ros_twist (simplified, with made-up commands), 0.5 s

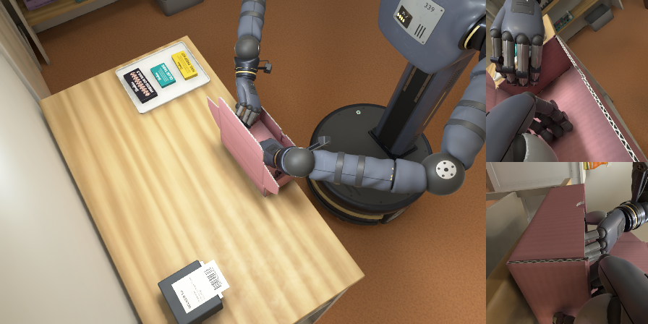R 605 -97 830, 71 16 -69, -6 98 17, 5, tips 17 38 123, 21 56 124, 4 59 124, -12 61 122, -28 57 109. L 576 46 800, 1 -4 -100, -7 100 -4, 46, tips 15 -16 124, 21 -77 125, 4 -79 125, -12 -80 121, -28 -82 109. Base. Camera 938 506 1891, -24 -41 -88, -86 52 -1

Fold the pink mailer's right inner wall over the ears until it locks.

right_twist: {linear: {x: 0.000, y: -0.003, z: -0.038}, angular: {x: -0.19, y: -0.01, z: 0.00}}
right_gripper: {position: 0.000}
right_thumb: {thumb_x: -0.005, thumb_y: -0.015, thumb_z: 0.013}
right_index: {index_x: 0.000, index_y: 0.008, index_z: 0.005}
right_middle: {middle_x: -0.001, middle_y: 0.004, middle_z: 0.003}
right_ring: {ring_x: 0.000, ring_y: 0.000, ring_z: 0.000}
right_little: {little_x: 0.000, little_y: 0.000, little_z: 0.000}
left_twist: {linear: {x: 0.000, y: 0.000, z: 0.000}, angular: {x: 0.00, y: 0.00, z: 0.00}}
left_gripper: {position: 0.061}
left_thumb: {thumb_x: 0.000, thumb_y: 0.004, thumb_z: -0.001}
left_index: {index_x: 0.001, index_y: -0.004, index_z: 0.000}
left_middle: {middle_x: 0.000, middle_y: -0.002, middle_z: 0.002}
left_ring: {ring_x: 0.000, ring_y: 0.000, ring_z: 0.000}
left_little: {little_x: 0.000, little_y: 0.000, little_z: 0.000}
cmd_vel: {linear: {x: 0.000, y: 0.000}, angular: {z: 0.000}}
